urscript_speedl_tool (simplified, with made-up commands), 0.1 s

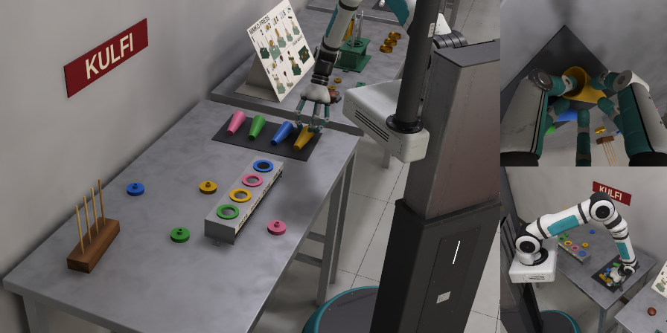R 241 1072 1889, -20 88 -43, -38 -47 -80, 40, tips 0 -28 147, 27 -9 147, 16 23 147, -17 23 147, -27 -9 147. Base. Camera 1123, 2 55 84, 100 -4 0

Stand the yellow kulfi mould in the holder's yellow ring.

speedl(in_tool([0.000, 0.000, 0.000, 0.00, 0.00, 0.00]), a=5)
rq_move(224)
set_thumb([0.000, 0.037, 0.000])
set_index([-0.034, 0.009, 0.001])
set_middle([-0.027, -0.023, 0.001])
set_ring([0.025, -0.020, 0.001])
set_little([0.034, 0.009, 0.001])
set_base([0.000, 0.000, 0.00])
